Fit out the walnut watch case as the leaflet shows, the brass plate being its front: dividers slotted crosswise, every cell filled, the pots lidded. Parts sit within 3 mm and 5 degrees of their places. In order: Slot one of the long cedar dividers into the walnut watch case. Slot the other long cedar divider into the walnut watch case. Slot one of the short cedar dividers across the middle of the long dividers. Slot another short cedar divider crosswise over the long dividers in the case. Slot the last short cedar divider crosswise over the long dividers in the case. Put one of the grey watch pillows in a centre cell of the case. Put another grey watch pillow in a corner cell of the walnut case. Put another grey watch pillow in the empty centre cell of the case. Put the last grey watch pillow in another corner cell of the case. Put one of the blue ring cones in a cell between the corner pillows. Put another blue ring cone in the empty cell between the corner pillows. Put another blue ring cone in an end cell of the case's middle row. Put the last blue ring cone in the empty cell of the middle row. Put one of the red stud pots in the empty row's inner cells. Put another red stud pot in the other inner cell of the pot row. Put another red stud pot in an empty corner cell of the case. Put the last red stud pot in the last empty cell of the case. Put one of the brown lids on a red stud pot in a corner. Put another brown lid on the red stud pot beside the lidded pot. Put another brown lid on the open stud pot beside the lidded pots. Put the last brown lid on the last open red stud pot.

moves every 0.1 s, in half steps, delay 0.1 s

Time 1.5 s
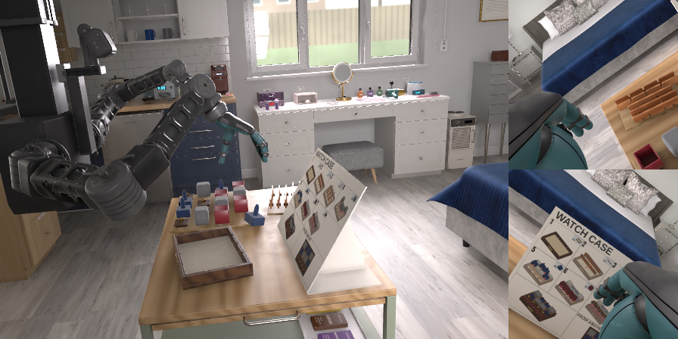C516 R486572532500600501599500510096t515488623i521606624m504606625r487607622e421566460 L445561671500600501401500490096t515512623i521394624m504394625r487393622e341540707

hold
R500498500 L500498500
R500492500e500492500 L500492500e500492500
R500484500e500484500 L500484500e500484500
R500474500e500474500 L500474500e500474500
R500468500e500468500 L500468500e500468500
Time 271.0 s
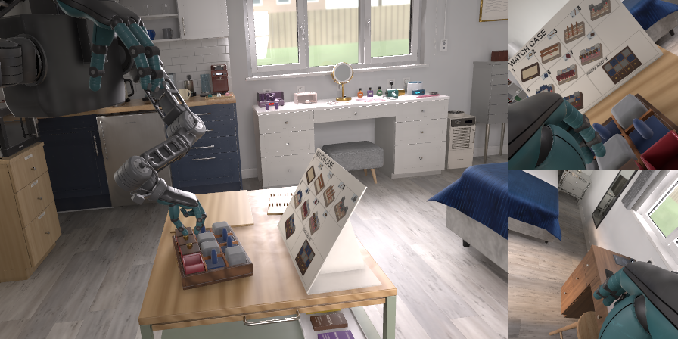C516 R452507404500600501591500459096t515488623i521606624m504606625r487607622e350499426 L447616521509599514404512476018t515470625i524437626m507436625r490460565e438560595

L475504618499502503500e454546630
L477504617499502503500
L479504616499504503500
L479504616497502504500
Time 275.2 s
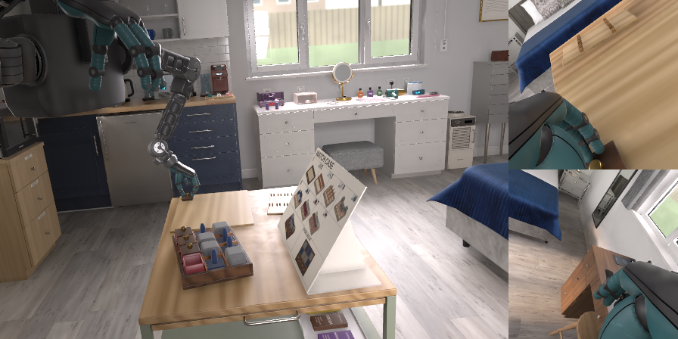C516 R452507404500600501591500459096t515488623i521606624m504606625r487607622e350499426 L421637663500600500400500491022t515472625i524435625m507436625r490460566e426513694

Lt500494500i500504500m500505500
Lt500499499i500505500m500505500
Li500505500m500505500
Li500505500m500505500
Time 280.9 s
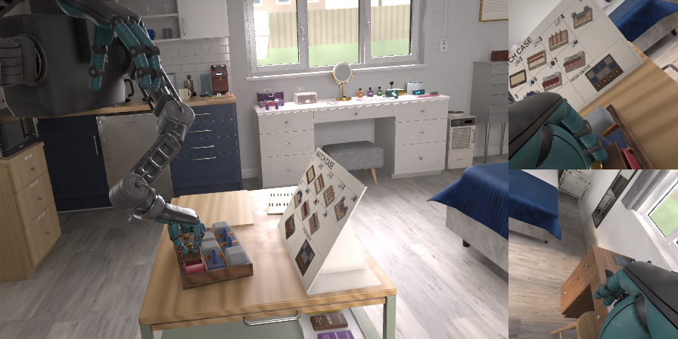C516 R452507404500600501591500459096t515488623i521606624m504606625r487607622e350499426 L450622502509598517405514472008t515470625i524447626m507446626r490458559e434548571

L504506500504486503500
L501514502
L499514498
L498508492
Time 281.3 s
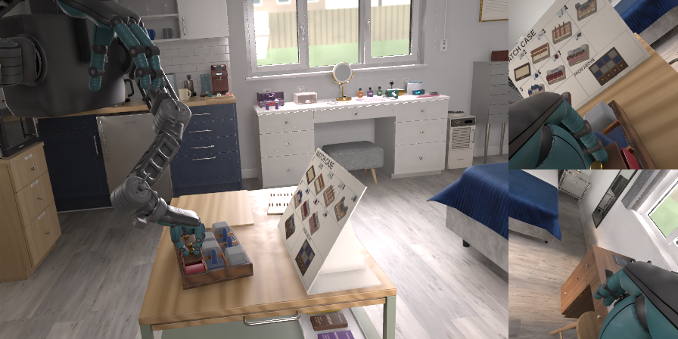C516 R452507404500600501591500459096t515488623i521606624m504606625r487607622e350499426 L450624502507598519407513466008t515470625i524447626m507446626r490458559e432546568

L496504489495500503500
L496506497484500509500
L503512510478500514500e537526555
L508514519475500516500
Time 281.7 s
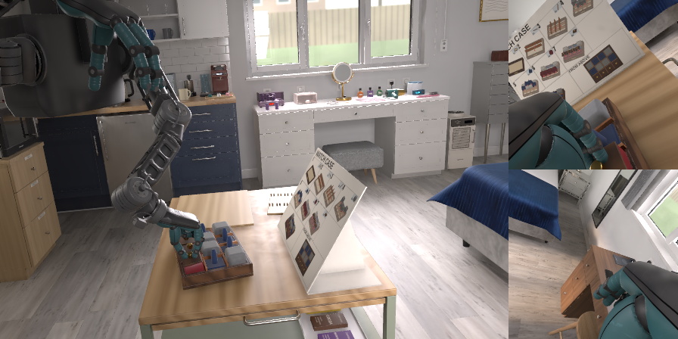C516 R452507404500600501591500459096t515488623i521606624m504606625r487607622e350499426 L449625501503599513407508465008t515470625i524447626m507446626r490458559e432547569

L506512515478500514500
L505506509
hold
Li500500499
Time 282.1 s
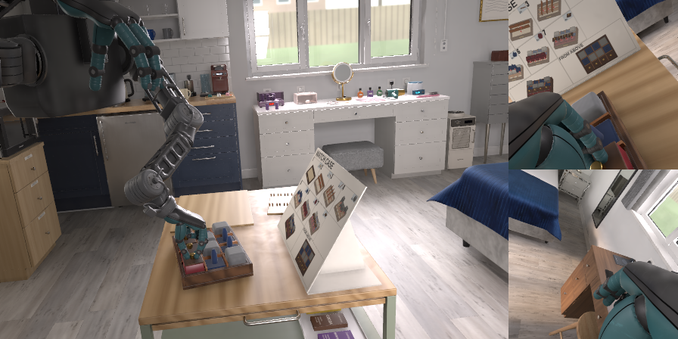C516 R452507404500600501591500459096t515488623i521606624m504606625r487607622e350499426 L451627503496600501406497465008t515470625i524447626m507447626r490458559e438551579

hold
Lt499493498m500504498
Lt500498499i500501500m500502499
Lt500501500i500500501m500499500
Lt500503500i500497500m500497500
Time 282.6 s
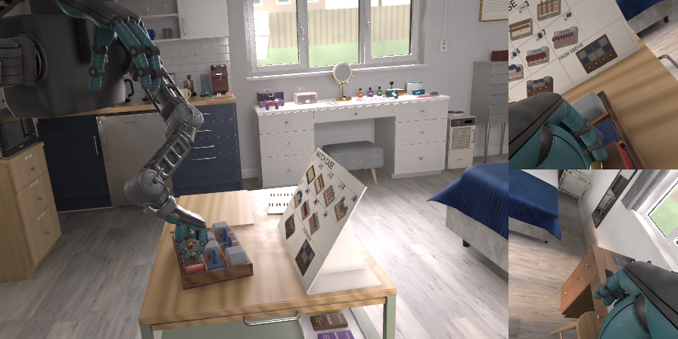C516 R452507404500600501591500459096t515488623i521606624m504606625r487607622e350499426 L451627503496600501406497465009t515471625i524446625m507447626r490458559e439551579

Lt500505500i500495500m500494500
Lt500507499i500486500m500486500r500501503
Li500485500m500486500r500501505
Lt500504500i500486500m499488500r500501505
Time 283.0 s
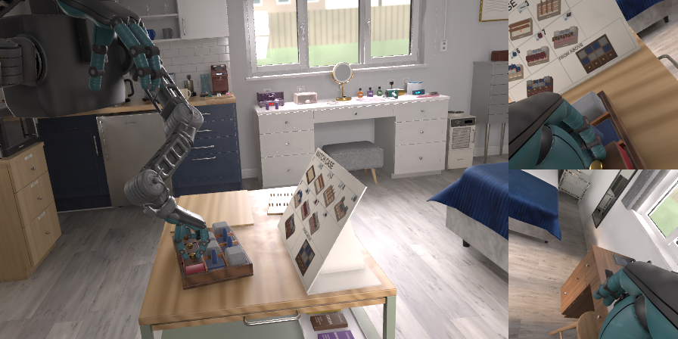C516 R452507404500600501591500459096t515488623i521606624m504606625r487607622e350499426 L451627503496600501406497465022t515476625i524440625m507438625r490459560e438551579

Lt500498500i500491500m499492500r500500504
L500500500t501493500i500499500m500499500
L498494501t501483496i499508499m500508498r499500500
L498472501t503473492i499515497m500515496r500500497
